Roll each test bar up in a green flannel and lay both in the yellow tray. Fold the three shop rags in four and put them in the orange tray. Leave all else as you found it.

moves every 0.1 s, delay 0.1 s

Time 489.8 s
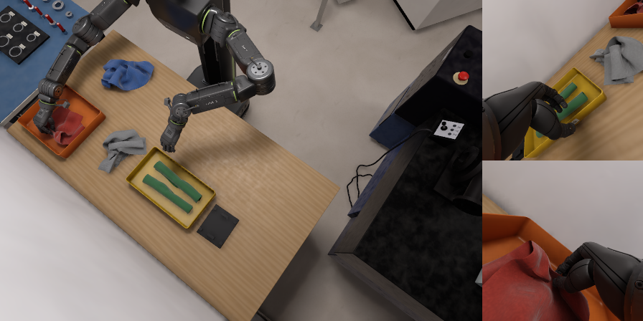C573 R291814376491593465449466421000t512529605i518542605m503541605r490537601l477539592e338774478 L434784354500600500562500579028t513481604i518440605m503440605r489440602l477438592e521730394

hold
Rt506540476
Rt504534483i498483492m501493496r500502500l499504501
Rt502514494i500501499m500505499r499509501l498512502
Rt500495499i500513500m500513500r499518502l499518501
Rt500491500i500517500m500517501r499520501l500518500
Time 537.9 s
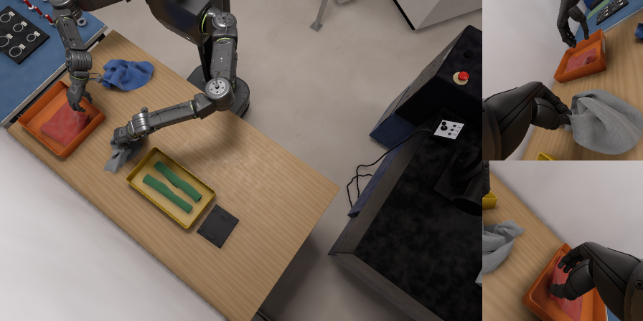C573 R344783393497600496445495417030t513518605i518560605m503561605r490561602l477562592e329746486 L386789360486599499599514505000t511467605i518459605m504458606r490462602l477460592e485741384

hold
hold
hold
hold
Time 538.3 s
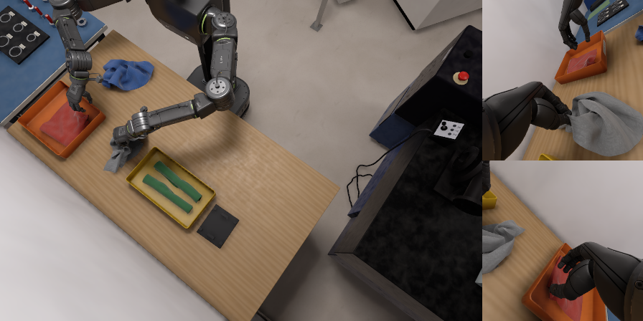C573 R344783393497600496445495417030t513518605i518560605m503561605r490561602l477562592e329746486 L386788360486599499599514505000t511467605i518459605m504458606r490462602l477460592e485741384

hold
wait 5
R498498506498500496500t500495500i500505500m500505500r500505500l500505500e497495508 L501481502500502503500
R495496510496500491500e493494518 L501463503500503506500
R493494514495500488500e491496524 L501450504500504509500
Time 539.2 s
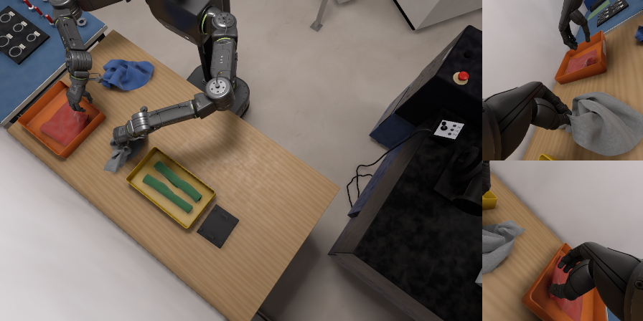C573 R343783394500600495445495417034t512516605i518563605m503563605r490564602l477565592e328745489 L386785360484599499599516504000t511467605i518459605m504458606r490462602l477460592e487740384

R493494515494499486500 L501447506500504510500
R493495514494499486500 L501447505500504510500
R493495513494500486500 L501448504500504510500e506489502
R494495513494500487500 L501446504500504510500
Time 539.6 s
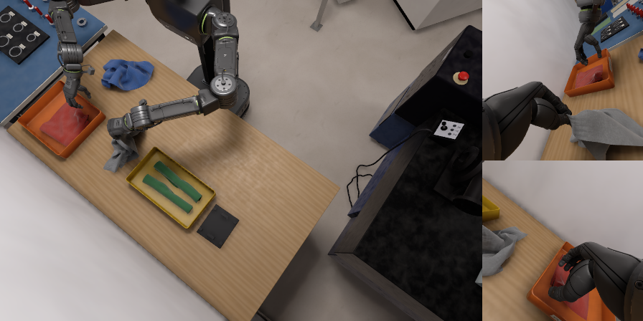C573 R341781398514598489445498416040t512513605i518565605m503566605r490566602l477567592e325745496 L386769361474597500597526500000t511467605i518459605m504458606r490462602l477460592e490737384

R496495513493500488500e494512523 L502444505501505510500
R497495513492500488500 L503443506501505510500
R497496512492500488500 L503443506501506510500
R497496512492500488500 L503443506501506510500
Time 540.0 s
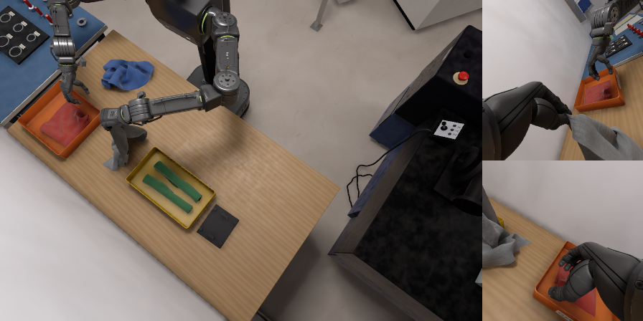C573 R340780402528594481445500417040t512513605i518565605m503566605r490566602l477567592e323748504 L386750363463593502593537495000t511467605i518459605m504458606r490462602l477460592e491733385

R497496511492500488500 L502444506501506509500e493488503
R499495510493500489500 L502448505501505508500
R501497508494500490500 L502453505501505507500
R502497507494500490500 L502457505501504506500
